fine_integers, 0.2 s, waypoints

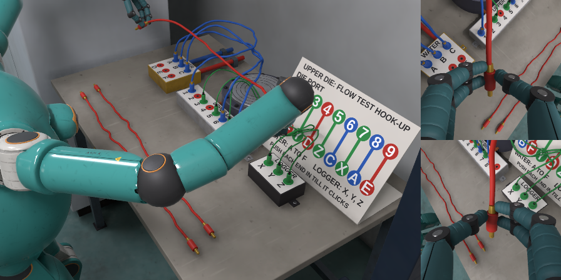R 543 -353 1145, 17 59 -79, 81 -54 -23, 8, tips 0 -12 143, 12 13 145, -12 14 146. L 547 308 1144, 19 -49 -85, -77 -62 18, 8, tips 0 12 144, 12 -12 146, -12 -14 146. Base. Camera -18 -1030 1830, 40 65 -64, 85 -53 0
54346,-35287,114501,-23257,-11232,-5973,850,0,-1200,14263,1152,1270,14483,-1151,1449,14551,54715,30777,114364,24641,-11103,5500,844,0,1237,14428,1152,-1218,14561,-1151,-1416,14650,0,0,0

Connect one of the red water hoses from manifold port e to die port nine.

57797,-30690,115610,-22349,-10031,-7390,0,0,994,13063,1151,-446,13724,-1151,-477,13646,58177,31708,115426,24402,-9829,7158,0,0,-1384,12941,1151,732,13670,-1151,872,13652,-1,-1,0
